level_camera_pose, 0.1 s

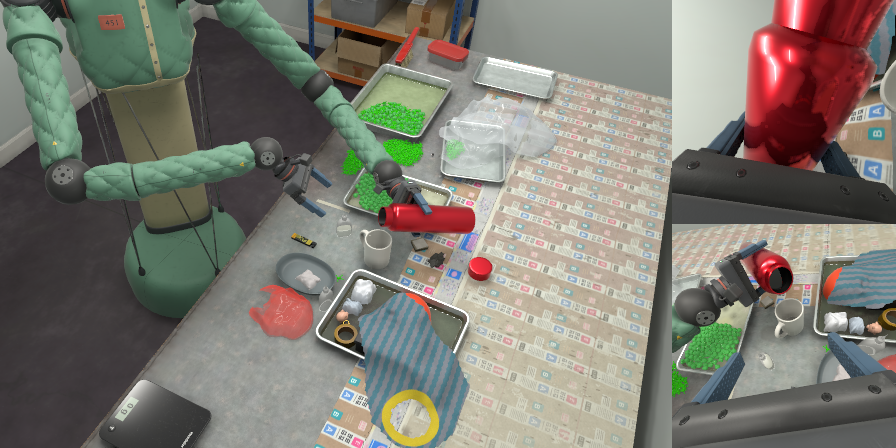R -20 1152 1200, 74 67 -10, -13 0 -99, 110. L 258 1220 1174, 41 6 -91, -25 97 -5, 81. Camera 1376, 1 72 69, 100 -1 0
R495788550574567490487500401110 L564805543541506409475597495081

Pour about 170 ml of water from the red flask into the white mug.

L564806543542504409482598496071
